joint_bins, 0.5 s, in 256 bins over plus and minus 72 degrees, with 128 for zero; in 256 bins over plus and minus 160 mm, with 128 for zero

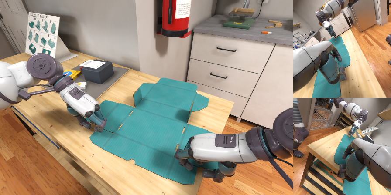R joints 35 49 -27 105 92 -74 -69, 536 -222 23, 0 16 -99, -5 99 16, 12, tips 24 35 133, 26 81 135, 9 54 93. L joints 34 43 -30 112 80 -70 -55, 522 135 21, 1 -15 -99, -5 99 -15, 11, tips 24 -35 134, 26 -80 135, 8 -54 93. Torso joints 501. Base. Camera 298 -212 441, 68 39 -62, 47 -88 -3

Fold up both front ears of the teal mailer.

127 126 127 126 127 129 127 24 128 128 128 128 128 128 128 128 128 127 127 127 125 128 129 125 25 128 128 128 128 128 128 128 128 128 128 128 128 128
